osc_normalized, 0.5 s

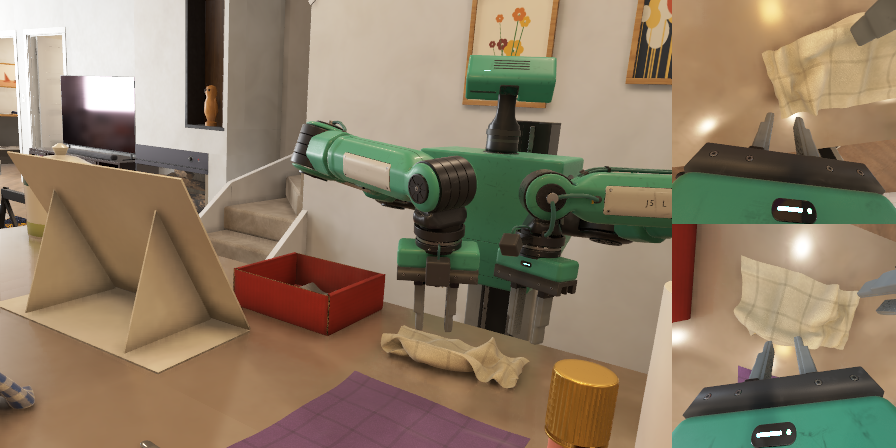R 601 113 990, -15 -3 -99, -44 90 4, 31. L 501 220 974, 4 -1 -100, -34 -94 0, 30. Base. Camera 1329 427 1286, -81 -55 -20, -57 82 6

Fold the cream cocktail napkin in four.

[-0.110, -0.240, -0.008, 0.049, -0.065, 0.521, 0.45, 0.004, -0.010, -0.021, 0.014, 0.011, -0.518, 0.46, 0.000, 0.000, 0.000]
